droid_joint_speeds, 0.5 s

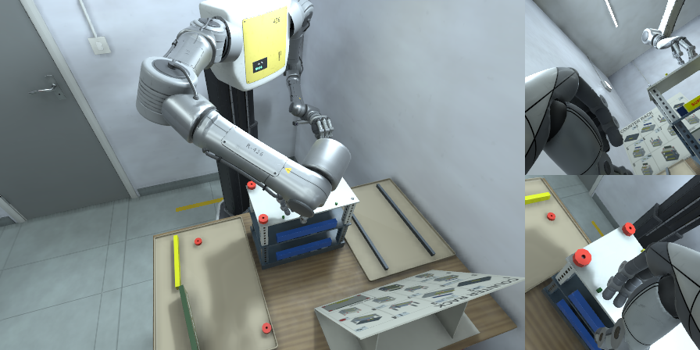R joints 81 69 -96 74 -60 90 25, 582 -379 304, 22 4 -98, -96 20 -21, 34, tips 14 25 134, 26 75 135, 7 75 135, -11 43 71. L joints -26 30 -44 123 28 21 -25, 369 80 163, 75 -52 -42, -34 24 -91, 19, tips 12 -8 134, 22 -42 120, 5 -43 116, -11 -41 115. Torso joints 933. Base. Camera 825 -733 871, -50 50 -71, 72 70 -2

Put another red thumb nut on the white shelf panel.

[-0.01, -0.08, -0.08, -0.28, -0.38, 0.10, -0.80, 0.67, 0.000, 0.000, 0.000, 0.000, 0.000, 0.000, 0.000, 0.000, 0.000, 0.000, 0.000, 0.000, 0.00, 0.00, 0.00, 0.00, 0.00, 0.00, 0.00, 0.82, 0.000, 0.000, 0.000, 0.000, 0.000, 0.000, 0.000, 0.000, 0.000, 0.000, 0.000, 0.000, 0.000, 0.000, 0.000, 0.000]
